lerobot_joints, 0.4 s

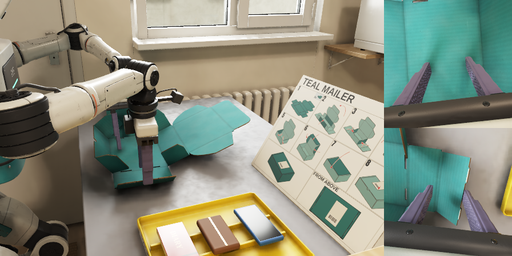R joints 105 57 -100 105 -77 85 -129, 447 -252 61, 1 11 -99, -6 -99 -11, 61. L joints 102 28 -106 100 -73 57 -23, 452 7 18, 1 -37 -93, -100 -2 0, 71. Torso joints 223. Base. Camera 317 -999 500, 30 87 -39, 95 -32 0
{"right_j1.pos": 104.9, "right_j2.pos": 56.8, "right_j3.pos": -99.8, "right_j4.pos": 105.3, "right_j5.pos": -77.5, "right_j6.pos": 85.5, "right_j7.pos": -129.0, "right_grip.pos": 48, "left_j1.pos": 101.6, "left_j2.pos": 28.0, "left_j3.pos": -106.4, "left_j4.pos": 99.5, "left_j5.pos": -72.9, "left_j6.pos": 57.4, "left_j7.pos": -23.3, "left_grip.pos": 55, "t1.pos": 222.8, "forward.pos": 0.0, "left.pos": 0.0, "turn_left.pos": 0.0}

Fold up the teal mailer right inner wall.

{"right_j1.pos": 101.2, "right_j2.pos": 64.6, "right_j3.pos": -98.7, "right_j4.pos": 104.0, "right_j5.pos": -74.9, "right_j6.pos": 81.3, "right_j7.pos": -138.4, "right_grip.pos": 47, "left_j1.pos": 100.7, "left_j2.pos": 27.7, "left_j3.pos": -107.0, "left_j4.pos": 99.6, "left_j5.pos": -73.8, "left_j6.pos": 56.4, "left_j7.pos": -22.9, "left_grip.pos": 55, "t1.pos": 222.0, "forward.pos": 0.0, "left.pos": -0.1, "turn_left.pos": 0.0}
